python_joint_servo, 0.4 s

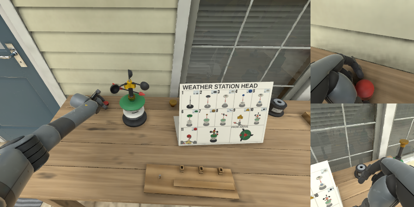R joints -10 64 38 106 74 -77 48, 498 -557 1081, 29 50 -82, 79 -61 -9, 31, tips 17 14 124, 26 78 125, 6 43 75, -13 40 66. L joints 42 41 -48 47 49 -25 74, 763 376 765, 32 -47 -82, -75 -65 8, 30, tips 17 -14 110, 27 -78 112, 6 -44 74, -13 -40 66. Torso joints 644. Base. Head 5 44. Camera 133 6 1403, 72 6 -69, 8 -100 0
right.servo_j([-0.171, 1.113, 0.667, 1.852, 1.291, -1.343, 0.836])
right.gripper.move(0.031)
right.move_thumb(0.017, 0.014, 0.124)
right.move_index(0.026, 0.078, 0.125)
right.move_middle(0.006, 0.043, 0.075)
right.move_ring(-0.013, 0.040, 0.066)
left.servo_j([0.739, 0.711, -0.845, 0.819, 0.857, -0.442, 1.285])
left.gripper.move(0.030)
left.move_thumb(0.017, -0.014, 0.110)
left.move_index(0.027, -0.078, 0.112)
left.move_middle(0.006, -0.044, 0.074)
left.move_ring(-0.013, -0.040, 0.066)
torso.move(0.644)
base.move(0.000, 0.000, 0.000)
head.move(0.081, 0.765)

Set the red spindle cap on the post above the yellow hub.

right.servo_j([-0.170, 1.113, 0.666, 1.852, 1.291, -1.343, 0.837])
right.move_index(0.027, 0.078, 0.125)
right.move_middle(0.006, 0.044, 0.074)
left.servo_j([0.749, 0.694, -0.851, 0.789, 0.865, -0.436, 1.273])
left.gripper.move(0.029)
left.move_thumb(0.017, -0.017, 0.108)
left.move_index(0.027, -0.077, 0.109)
left.move_middle(0.006, -0.044, 0.076)
left.move_ring(-0.013, -0.040, 0.067)
